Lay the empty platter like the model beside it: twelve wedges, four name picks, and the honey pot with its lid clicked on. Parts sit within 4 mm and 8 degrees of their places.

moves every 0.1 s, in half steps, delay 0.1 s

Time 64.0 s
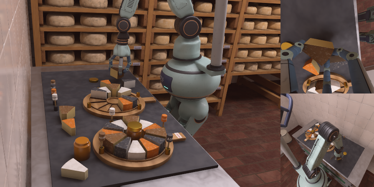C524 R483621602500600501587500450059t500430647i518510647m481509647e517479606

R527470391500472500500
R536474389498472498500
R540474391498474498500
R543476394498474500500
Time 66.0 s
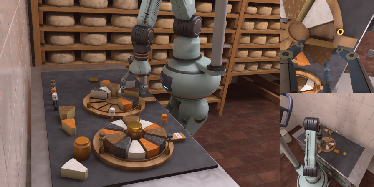C524 R506622534501600499600499502059t500430647i518510647m481509647e527485572

R498512500
R498502500
hold
R500502500
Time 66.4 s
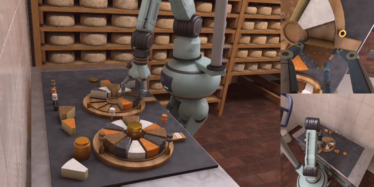C524 R506626534500600499600500502058t500430647i518510646m481509647e526487569

hold
Rt500495499i505503500m496503500
Rt500497500i504502499m495503500
Ri504502499m495502499
Rt500500501i505502500m496501500
Rt500500501i503501500m499500500
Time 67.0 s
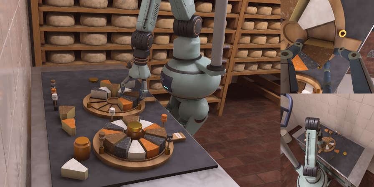C524 R506626534500600499600500502066t500426647i521512646m477512646e526487569

Rt500500501i501500501m501499501
Rt500498500
Rt500495499m502499500
Rt500493498i499500500m503499500
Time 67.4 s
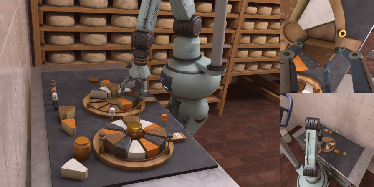C524 R506626534500600499600500502069t500425648i523513646m477512647e526487569

Rt500494498
Rt500495499m501500500
Rt500496499
Rt500496499m499500499
R500496502t500495498
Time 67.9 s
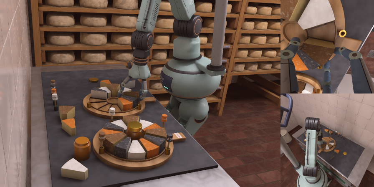C524 R506626534500600499600500502074t500416645i523513646m478511647e526487569

R499470504t500495498
R494444513500506500500
R477446549500526500500m501499500
R462464587500546500500t500502501m500500501
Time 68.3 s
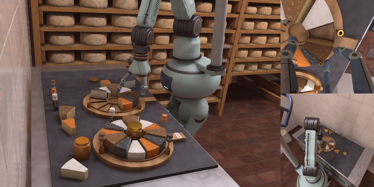C524 R505620535500600499600500500078t500411643i523513646m477511646e528483574

R453480607500562498500t500505502m500501500
R450488613502572498500t500506502
R452490611502578500500m500502500
R452492611502584500500t500503501i500501500
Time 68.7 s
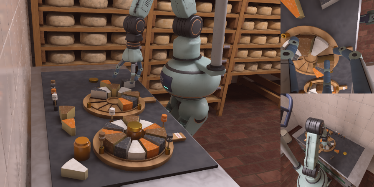C524 R496614557501600499590499457075t500415645i523513646m478512647e527477588

R452492609502588500500m499501500
R453494605502588498500
R456494602502588498500
R457494596504588501500
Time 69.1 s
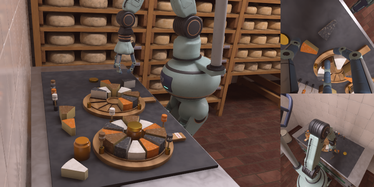C524 R485612580501600498546498411074t500418646i523513646m477513647e525475599

R457494596504590501500
R459494594502588500500
R459494594502590500500
R459494594502590498500
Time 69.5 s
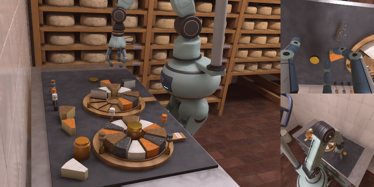C524 R476611601500600498481498402074t500418646i523514646m477513647e522476607

R459494592502588498500
R459494592502588500500
R459494594502588500500
R459494596502590498500
